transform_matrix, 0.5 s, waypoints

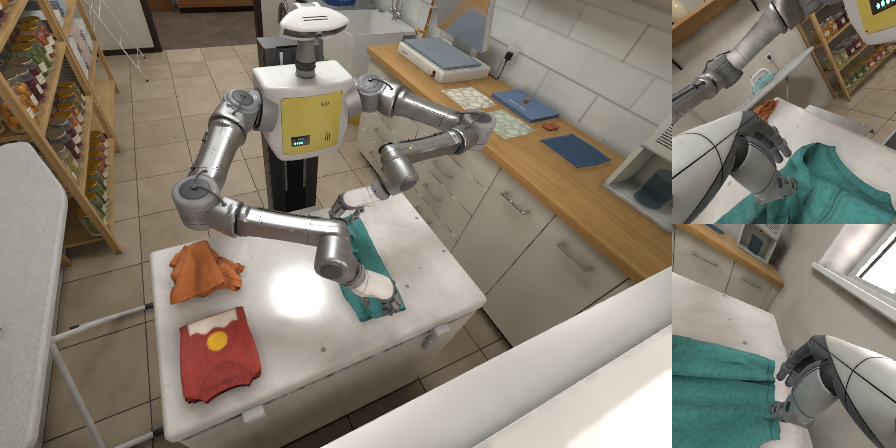R 740 -56 71, 4 10 -99, 53 84 10, 31, tips 15 27 134, 25 74 135, 6 74 135, -11 74 131. L 458 -20 93, -4 -18 -98, 23 96 -18, 30, tips 15 -28 134, 24 -73 135, 7 -74 135, -11 -74 131. Base. Camera 1039 -381 829, -58 33 -74, 41 91 9
right matrix: -0.847 0.530 0.038 0.740 0.531 0.841 0.097 -0.056 0.020 0.103 -0.995 0.071; gripper: 0.031; thumb: 0.015 0.027 0.134; index: 0.025 0.074 0.135; middle: 0.006 0.074 0.135; ring: -0.011 0.074 0.131
left matrix: -0.972 0.230 -0.043 0.458 0.234 0.956 -0.178 -0.020 0.001 -0.183 -0.983 0.093; gripper: 0.030; thumb: 0.015 -0.028 0.134; index: 0.024 -0.073 0.135; middle: 0.007 -0.074 0.135; ring: -0.011 -0.074 0.131
base: 0.000 0.000 0.000

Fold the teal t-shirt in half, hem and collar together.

right matrix: -0.710 0.703 0.033 0.739 0.704 0.708 0.061 -0.065 0.019 0.067 -0.998 0.071; gripper: 0.030; thumb: 0.015 0.028 0.134; ring: -0.011 0.074 0.132
left matrix: -0.973 0.223 -0.052 0.451 0.230 0.947 -0.226 -0.032 -0.001 -0.232 -0.973 0.056; middle: 0.006 -0.074 0.135
